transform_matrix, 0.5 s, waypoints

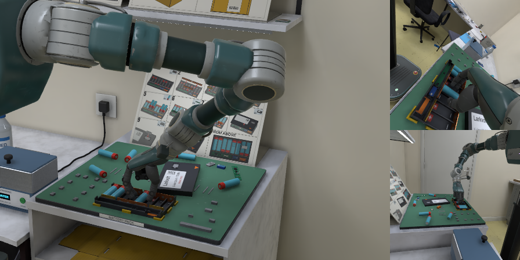R 350 -153 36, 1 2 -100, -5 100 2, 30, tips 15 25 125, 23 69 126, 6 70 126, -10 40 61, -21 39 55. Base. Camera -780 -726 677, 88 34 -34, 37 -93 4
matrix: -0.998 -0.054 0.013 0.350 -0.054 0.998 0.024 -0.153 -0.014 0.023 -1.000 0.036; gripper: 0.030; thumb: 0.015 0.025 0.125; index: 0.023 0.069 0.126; middle: 0.006 0.070 0.126; ring: -0.010 0.040 0.061; little: -0.021 0.039 0.055
base: 0.000 0.000 0.000

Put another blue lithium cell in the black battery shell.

matrix: -0.998 -0.054 0.013 0.349 -0.054 0.998 0.024 -0.153 -0.014 0.023 -1.000 0.038; ring: -0.010 0.040 0.064; little: -0.021 0.039 0.059
